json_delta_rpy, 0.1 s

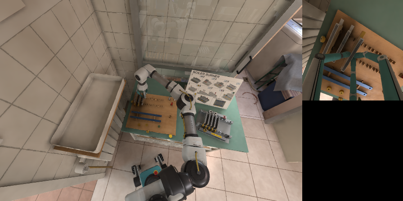R 710 -170 95, 0 0 -100, -51 -86 0, 5, tips 0 -12 199, 6 5 197, -5 5 197. Base. Camera 162 -31 991, 47 -18 -87, -36 -93 0

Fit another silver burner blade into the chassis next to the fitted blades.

{"arm": {"position": {"x": -1.2, "y": -1.8, "z": 16.5}, "rotation": {"roll": 0.0, "pitch": 0.0, "yaw": -0.5}, "grip": 0.00, "index": {"index_x": 1.0, "index_y": 0.4, "index_z": 0.4}, "middle": {"middle_x": -1.0, "middle_y": 0.4, "middle_z": 0.5}}}
